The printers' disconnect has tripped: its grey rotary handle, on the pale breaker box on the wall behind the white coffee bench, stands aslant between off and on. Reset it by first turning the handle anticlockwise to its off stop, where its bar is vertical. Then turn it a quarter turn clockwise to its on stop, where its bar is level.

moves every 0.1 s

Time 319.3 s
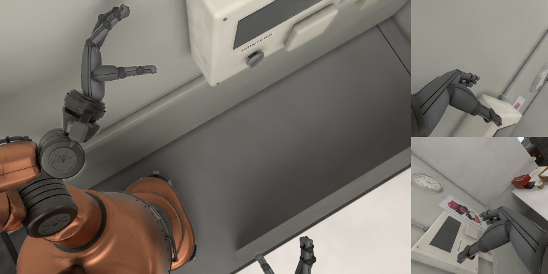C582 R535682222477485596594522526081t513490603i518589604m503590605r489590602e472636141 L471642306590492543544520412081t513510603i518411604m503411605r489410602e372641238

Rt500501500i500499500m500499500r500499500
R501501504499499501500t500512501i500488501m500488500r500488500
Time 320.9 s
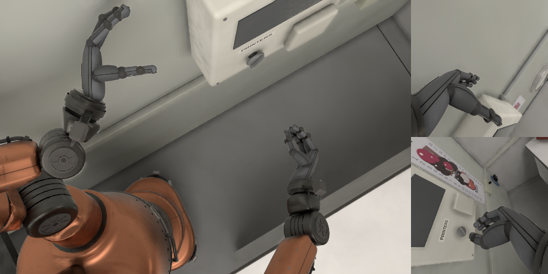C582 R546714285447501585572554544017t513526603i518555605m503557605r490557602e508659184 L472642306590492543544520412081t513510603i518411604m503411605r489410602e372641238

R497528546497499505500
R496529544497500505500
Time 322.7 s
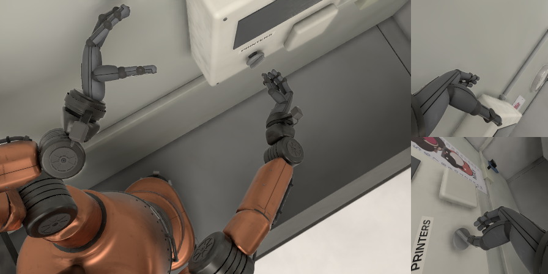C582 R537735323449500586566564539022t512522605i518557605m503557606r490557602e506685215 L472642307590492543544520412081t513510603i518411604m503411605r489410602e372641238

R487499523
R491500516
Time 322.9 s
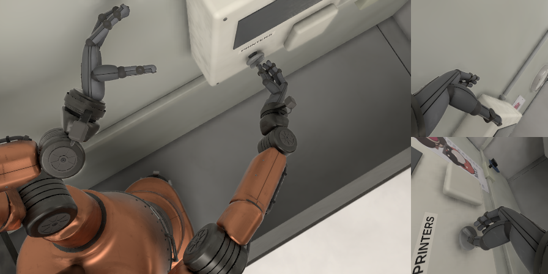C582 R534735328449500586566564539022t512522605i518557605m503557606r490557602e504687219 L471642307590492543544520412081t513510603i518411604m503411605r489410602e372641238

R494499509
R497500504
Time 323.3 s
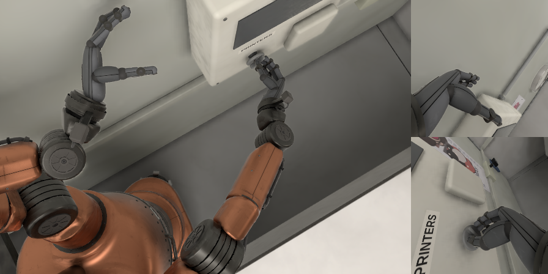C582 R533735330449500586566564539023t512522605i518557605m503557606r490557602e502689220 L472642306590492543544520412081t513510603i518411604m503411605r489410602e372641238

Rt501499500
Rt501506500i500494500m500494500r500494500
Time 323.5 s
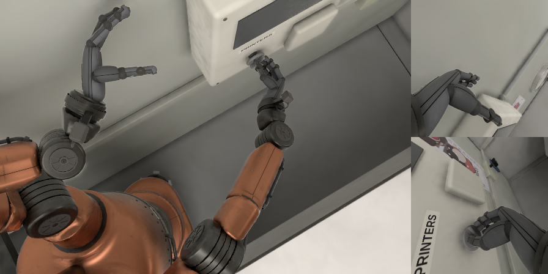C582 R534735330449500586566564539023t512522604i518557605m503557606r490557602e503689220 L472642306590492543544520412081t513510603i518411604m503411605r489410602e372641238

R499499500t501505500
R500499499i500494500m500494500r500494500
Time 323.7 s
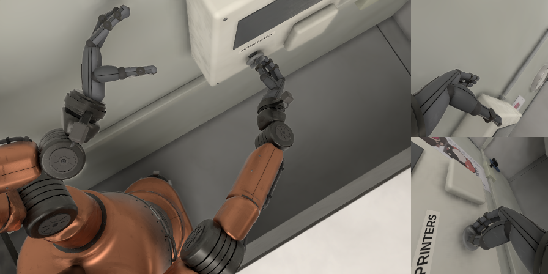C582 R533734330449500586566564539016t512524605i518553606m503553606r489553603e503688220 L472642306590492543544520412081t513510603i518411604m503411605r489410602e372641238

R500500499t500505500i500494500m500494500r500494500
Rt500505500i500494500m500494500r500494500
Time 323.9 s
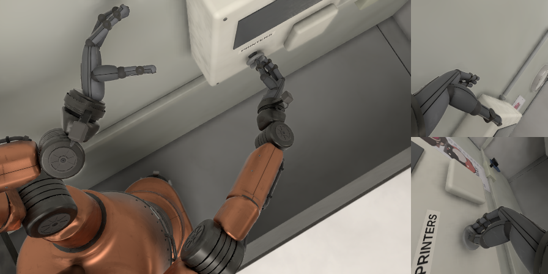C582 R533734330449500586566564539011t513526605i518550606m503550606r489550603e503688220 L471642307590492543544520412081t513510603i518411604m503411605r489410602e372641238

Rt500500499i500494500m500494500r500494500
Rt500499499i500493499m500494499r500494499
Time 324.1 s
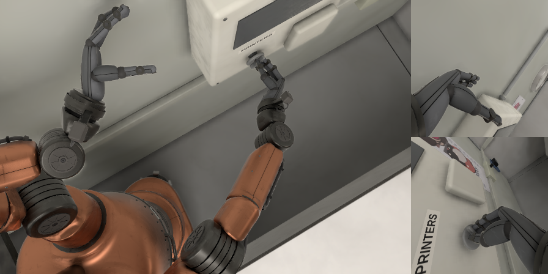C582 R533734330449500586566564539007t513527605i518546606m503546606r489546603e503688220 L471642306590492543544520412081t513510603i518411604m503411605r489410602e372641238

Rt501516494i499492496m500496497r500495499
Rt504532486i499485492m501493495r501494498
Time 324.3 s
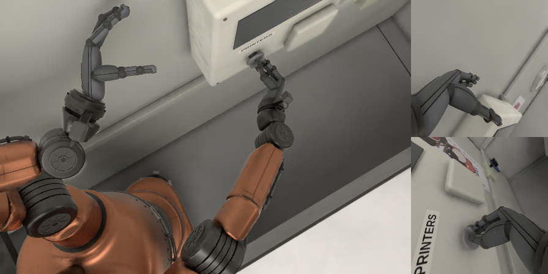C582 R533735330449500586566564539004t513526604i518543605m503544605r489544602e503688220 L472642307590492543544520412081t513510603i518411604m503411605r489410602e372641238

Rt506541476i498481488m501491494r501495498 L499499499
Rt506539477r501494497
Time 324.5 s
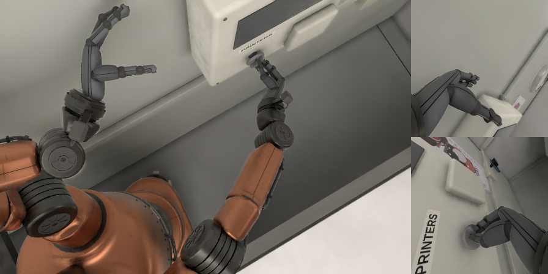C582 R533734330449500586566564539002t513529604i515544604m504544605r489544603e503688220 L471642306590492543544520412081t513510603i518411604m503411605r489410602e372641238

R501500500502501497500r501493497
R500499501504501493500i499480489
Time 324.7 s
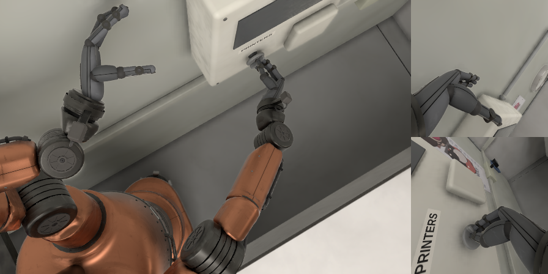C582 R533734330450500586568562539002t513529604i518543604m505544604r489543602e503688219 L471642306590492543544520412081t513510603i518411604m503411605r489410602e372641238

R500498500506500489500
R500497500508499487500
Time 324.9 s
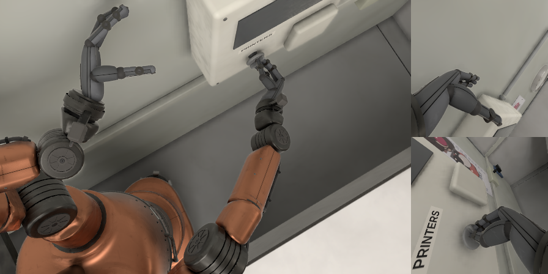C582 R533734330450500586572555542001t514530604i517545605m505544604r489542602e505689218 L471642306590492543544520412081t513510603i518411604m503411605r489410602e372641238

R499497500509500485500e505504497
R498496500509500485500t503536478i499478487
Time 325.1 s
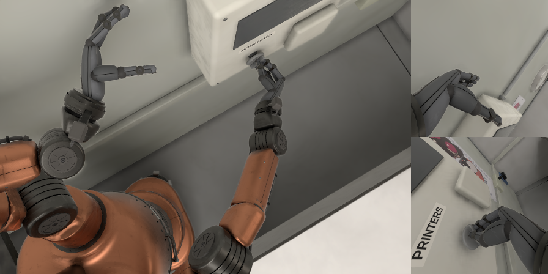C582 R533734330450500586578544545001t515531604i517545605m505543604r490541602e506690217 L471642306590492543544520412081t513510603i518411604m503411605r489410602e372641238

R498495500509500484500
R498495499510500484500i499475486
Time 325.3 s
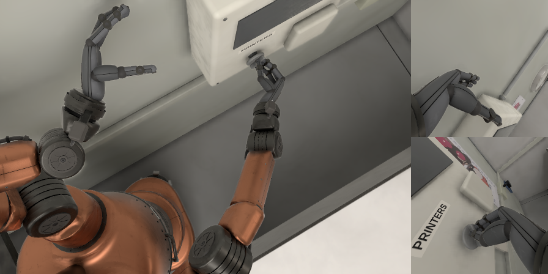C582 R533734329450500587582532547001t516532603i517547606m505543604r490539601e507690217 L472642307590492543544520412081t513510603i518411604m503411605r489410602e372641238

R497495499510499484500
R497495499509499484500t500533480i499473485r500498499
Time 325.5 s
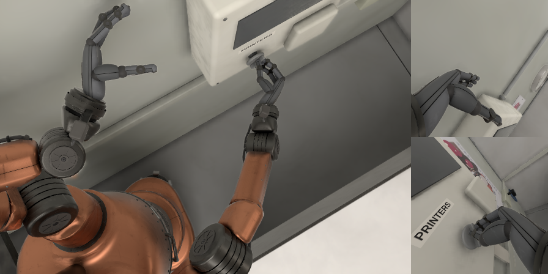C582 R533734329450500587585518549000t517533603i516548606m505543604r490537600e507692217 L472642307590492543544520412081t513510603i518411604m503411605r489410602e372641238

R496495498509500484500t499533480i499475487
R495495498510500484500
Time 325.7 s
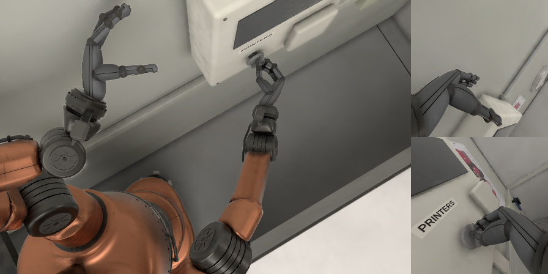C582 R533734329450501587587505549000t517533603i517548606m505543604r490537600e506693218 L472642307590492543544520412081t513510603i518411604m503411605r489410602e372641238

R495495498510499484500
R494496498510499484500
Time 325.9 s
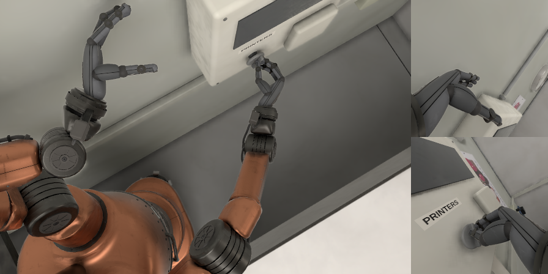C582 R532734329451501587587492549000t517533603i517548606m505543604r490537600e506696219 L472642307590492543544520412081t513510603i518411604m503411605r489410602e372641238

R494496498510499485500t497532480r501498500
R493497497509499485500
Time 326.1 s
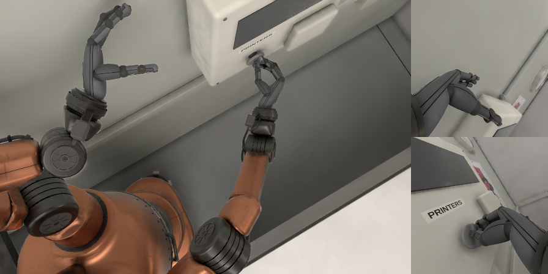C582 R532734329451500587585479548000t517533603i517548606m505543604r490537600e506699220 L472642307590492543544520412081t513510603i518411604m503411605r489410602e372641238

R493497497507499487500
R493497498505498490500
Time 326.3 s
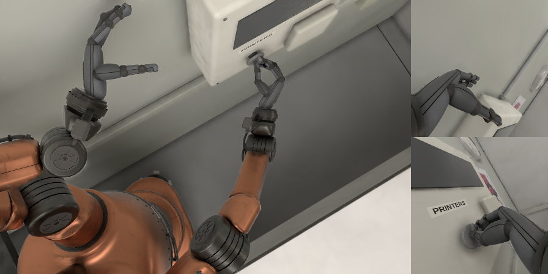C582 R532734329451500587582468546000t517533603i517548606m505544604r491537601e506702221 L472642307590492543544520412081t513510603i518411604m503411605r489410602e372641238

R494498498503498495500t497532481i498473485r500497498
R494498498i498472484r501494496
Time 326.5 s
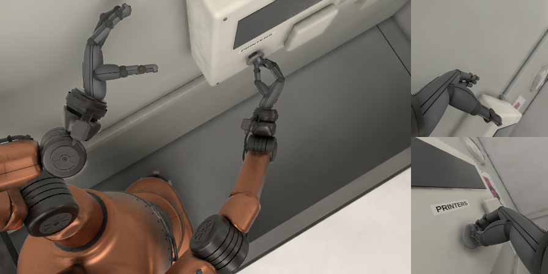C582 R532734329450500587581463546001t516533603i518548606m505544605r490538601e506704221 L472642307590492543544520412081t513510603i518411604m503411605r489410602e372641238

hold
hold
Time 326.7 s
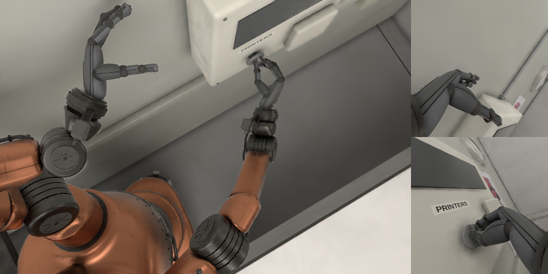C582 R532734329450500587581463546001t516532603i517548606m505544604r490538601e506704221 L472642307590492543544520412081t513510603i518411604m503411605r489410602e372641238

R494498498499499502500
R495498499497499504500t497533480m499492495r501495497
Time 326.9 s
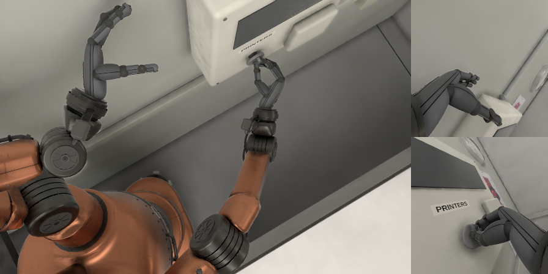C582 R532734329451500587581464546001t516532603i517548606m505544604r491538601e506703221 L472642307590492543544520412081t513510603i518411604m503411605r489410602e372641238

R496499499495499508500
R497499499493499512500
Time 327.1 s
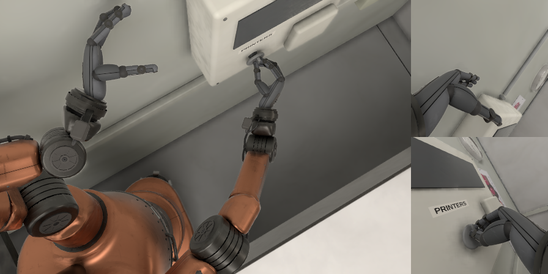C582 R532733329450500587583470547001t515532604i517547606m502544604r491539601e506702220 L472642307590492543544520412081t513510603i518411604m503411605r489410602e372641238

R498500500491499515500t497533480i498474485m502493496r500494496
R498501500491499516500
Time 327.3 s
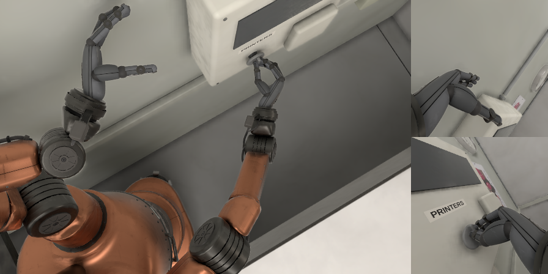C582 R532733329450500587585481549001t514531604i517546605m502544604r490541602e506699220 L472642307590492543544520412081t513510603i518411604m503411605r489410602e372641238

R499502500490500517500i498476487m501493497r501492495
R499502501490500517500
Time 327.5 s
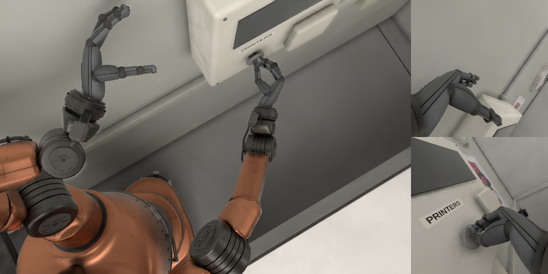C582 R532733329450500587587495550002t512530604i518544605m504545605r489543602e506696219 L472642306590492543544520412081t513510603i518411604m503411605r489410602e372641238

R500503501490499517500i498479488r502489494
R500504501490499516500
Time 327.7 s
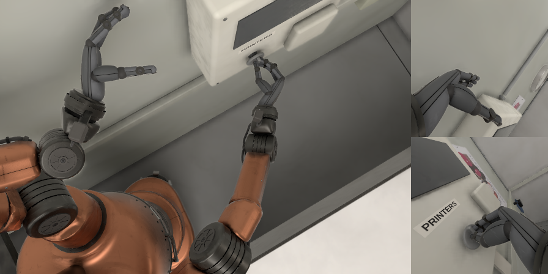C582 R532733329450499586586509550002t510529604i518543605m502545605r490545602e507694218 L471642306590492543544520412081t513510603i518411604m503411605r489410602e372641238

R500505501490500517500t502536479i498482489r502487493
R499507501490500517500t504537479i499484491r504485492
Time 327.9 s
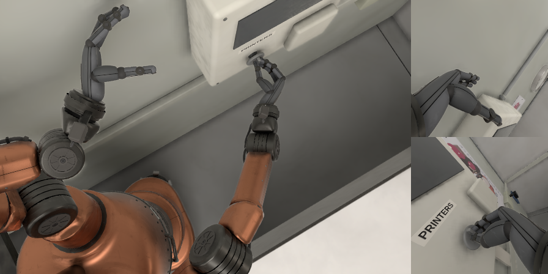C582 R533733329450499586584522549002t508528604i517541604m502545605r489547603e507692217 L471642306590492543544520412081t513510603i518411604m503411605r489410602e372641238

R499507501490500517500r502485492
R499507501490501518500t506538479i499486493r501485492
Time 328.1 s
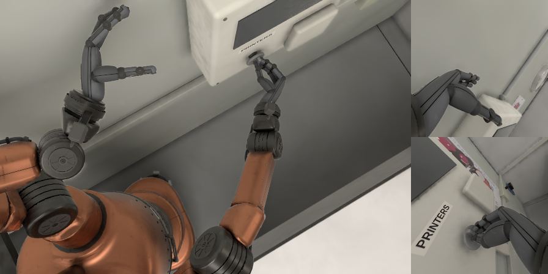C582 R533733330450499586581535548002t508528604i517541604m502544605r486546602e507691216 L471642306590492543544520412081t513510603i518411604m503411605r489410602e372641238

R499508500490501519500i499485492m502493497r506484491
R499507500491501518500
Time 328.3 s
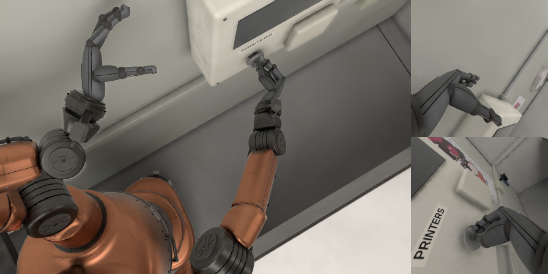C582 R533734330450498587575548544002t510528604i517542604m503544605r487544601e507690216 L472642306590492543544520412081t513510603i518411604m503411605r489410602e372641238

R499506500491501517500i499483490m501494497r505487493
R499505500491502518500
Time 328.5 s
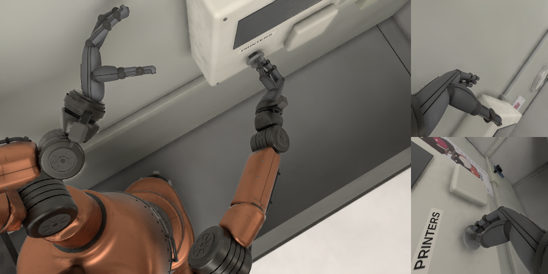C582 R533734330451497587569560541002t510528604i518542604m504544605r489544601e506689217 L471642306590492543544520412081t513510603i518411604m503411605r489410602e372641238

R499505500491503518500i498485491r502488493
R499505500492503518500
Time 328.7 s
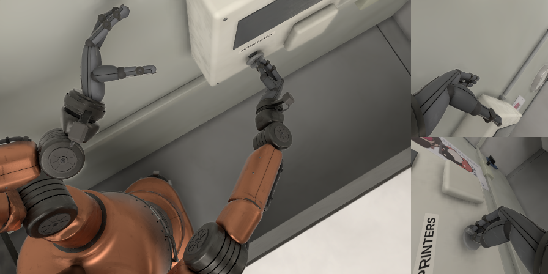C582 R533735330453496588561571536002t510528604i518541604m503544605r491545601e504688219 L471642306590492543544520412081t513510603i518411604m503411605r489410602e372641238

R499505501492503518500
R499504501492504518500t505538479i498486493r500489493
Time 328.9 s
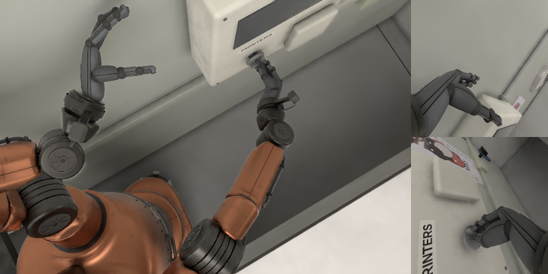C582 R533735330455495589552580531002t510528604i518541604m503544605r491545601e502688221 L471642306590492543544520412081t513510603i518411604m503411605r489410602e372641238

R498504500492504518500
R498504500492504518500
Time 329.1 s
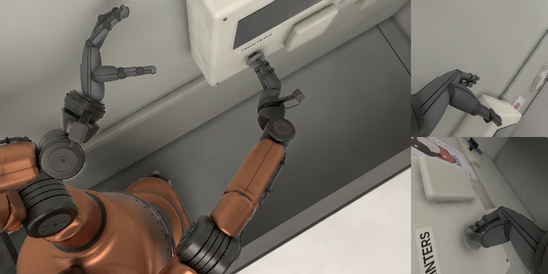C582 R534735330459494591542587525002t510529604i517542604m503544605r489545600e500688222 L471642306590492543544520412081t513510603i518411604m503411605r489410602e372641238

R498504500491504518500t506537478i499484491
R498503500491505518500
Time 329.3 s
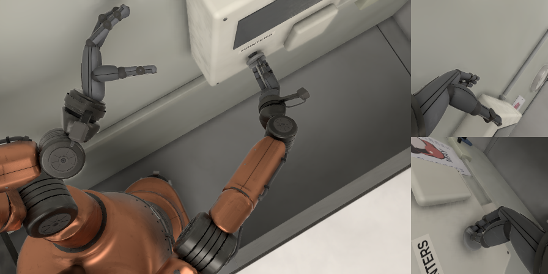C582 R534735330462495592531593518002t510529604i517543604m503544605r488544600e499689224 L472642306590492543544520412081t513510603i518411604m503411605r489410602e372641238

R498503501491505517500
R498503501491505517500
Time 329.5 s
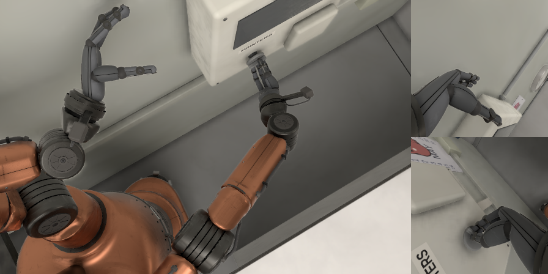C582 R534736330466496594519597511002t510529604i517542604m503544604r488544599e498691225 L471642306590492543544520412081t513510603i518411604m503411605r489410602e372641238

R498502501492505516500
R499502501493504514500
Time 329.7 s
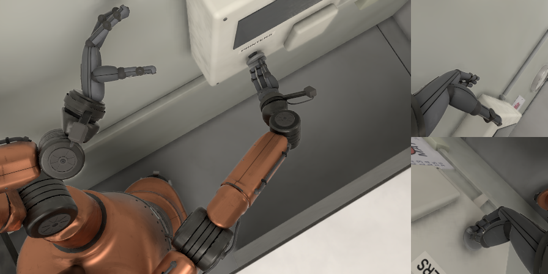C582 R533736330469498595508600505002t511529604i517544605m503543604r489542598e498694226 L471642306590492543544520412081t513510603i518411604m503411605r489410602e372641238

R499502501494503510500i499481490m501496499
R499501501496503507500
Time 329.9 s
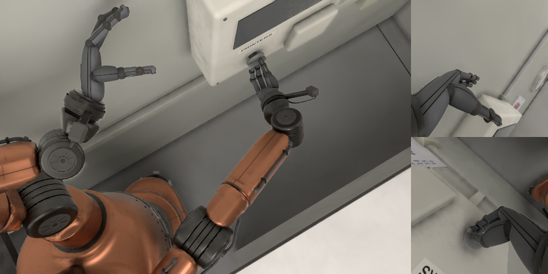C582 R533736330470500596501600500002t511529604i517543605m503544604r488543599e498696226 L471642306590492543544520412081t513510603i518411604m503411605r489410602e372641238

R499501501498502504500
Rt506537478i498483490
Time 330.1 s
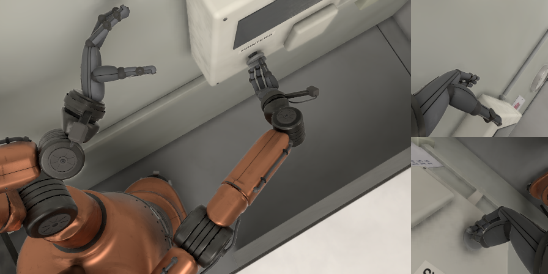C582 R533736329471500596498600499002t511529604i518543605m504544604r488544599e498697226 L471642306590492543544520412081t513510603i518411604m503411605r489410602e372641238

hold
hold
R500501501500501500500t502521492i499491496m500498499r501495498
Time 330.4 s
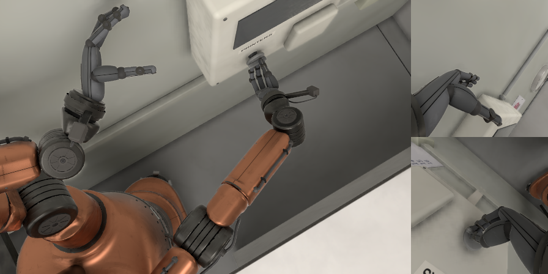C582 R533736329471500596498600499002t511529604i518543604m504544604r488543599e498697226 L471642306590492543544520412081t513510603i518411604m503411605r489410602e372641238

R501501500500501499500t499500500i499500500m500499500r500499500
R501501500501501499500t500498500i500502500m500502500r500502500
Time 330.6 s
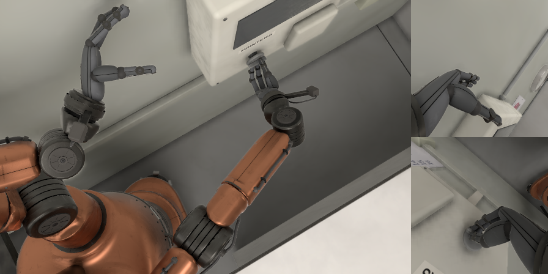C582 R533737329471500596499600499005t511526605i518544605m504544604r488543599e498697226 L471642306590492543544520412081t513510603i518411604m503411605r489410602e372641238

R502500499501501499500t500497499i500504500m500504500r499505500
R505499493501499497500t501492499i500512500m500512500r499511501
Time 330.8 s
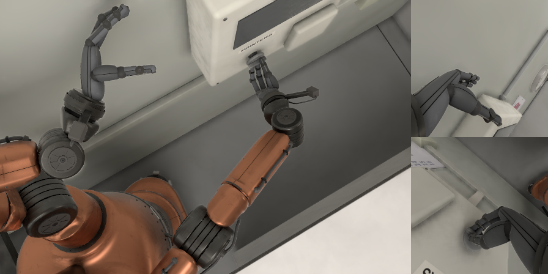C582 R534737329471500596500600500009t511525604i518546605m504547604r488547599e498696226 L471642307590492543544520412081t513510603i518411604m503411605r489410602e372641238

R508500486502497495500t501480499i500524501m500518501r498525503
R514500477503494492500t501483500i500522501m500521501r501521503
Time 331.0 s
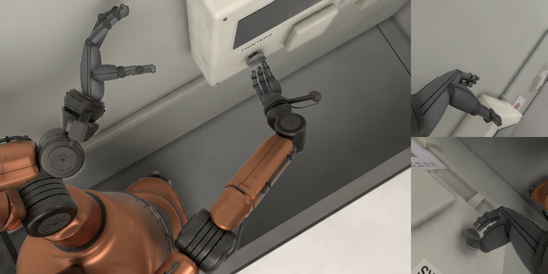C582 R536737325468499595505600502033t512514604i518561606m504558605r487561601e499693224 L471642307590492543544520412081t513510603i518411604m503411605r489410602e372641238

R520499469504491489500t501489500m500516501
R522499464505489487500t501497500r502505500e515488482
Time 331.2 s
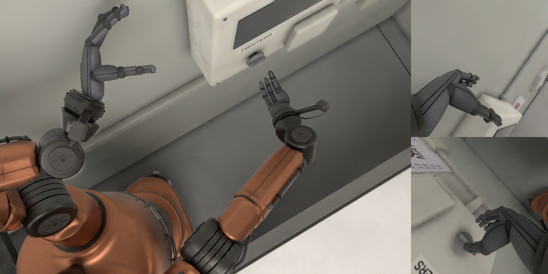C582 R541736318461499592514599507049t512508604i518569606m504569605r488569602e502690221 L471642306590492543544520412081t513510603i518411604m503411605r489410602e372641238

R522499464506489487500i499502500
R518499471505491489500r501502500
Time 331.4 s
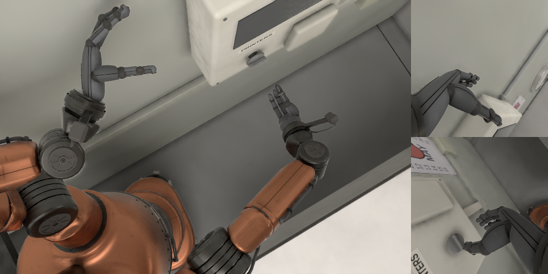C582 R545736310454499589522597512050t513508604i518570606m504571605r489570602e506687216 L471642306590492543544520412081t513510603i518411604m503411605r489410602e372641238

R512499479503493492500m499500500
R506499489501496496500
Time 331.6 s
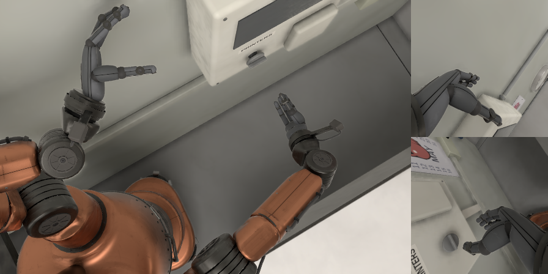C582 R547736306450500587527595515050t513508604i517570606m503571605r489571602e508687214 L471642306590492543544520412081t513510603i518411604m503411605r489410602e372641238

R501500497
R500500500
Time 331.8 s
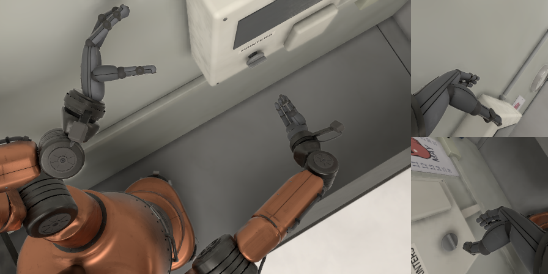C582 R547736306450500586527595515050t513508604i517570606m503571605r489571602e508687213 L471642306590492543544520412081t513510603i518411604m503411605r489410602e372641238

hold
hold
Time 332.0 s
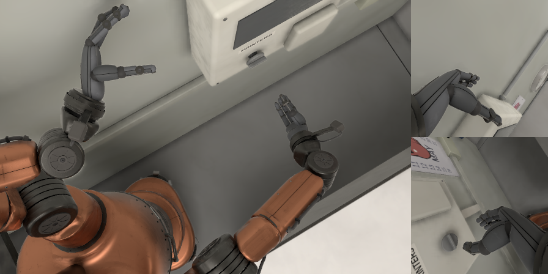C582 R547736306450500586527595515050t513508604i517570606m503571605r489571602e508687213 L471642306590492543544520412081t513510603i518411604m503411605r489410602e372641238

hold
hold
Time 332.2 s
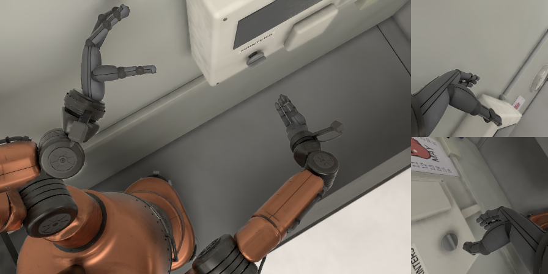C582 R547736306450500586527595515050t513508604i517570606m503571605r489571602e508687213 L471642306590492543544520412081t513510603i518411604m503411605r489410602e372641238

hold
hold
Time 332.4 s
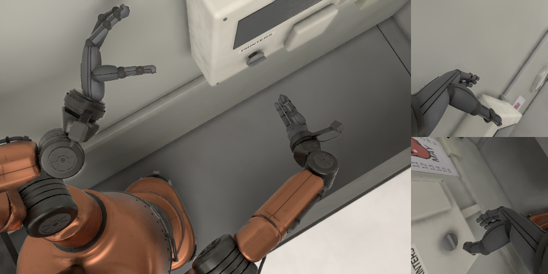C582 R547736306450500586527595515050t513508604i517570606m503571605r489571602e508687213 L471642306590492543544520412081t513510603i518411604m503411605r489410602e372641238

hold
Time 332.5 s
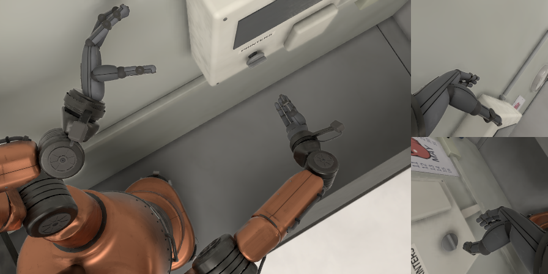C582 R547736306450500586527595515050t513508604i517570606m503571605r489571602e508687213 L471642306590492543544520412081t513510603i518411604m503411605r489410602e372641238

hold
hold
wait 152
done
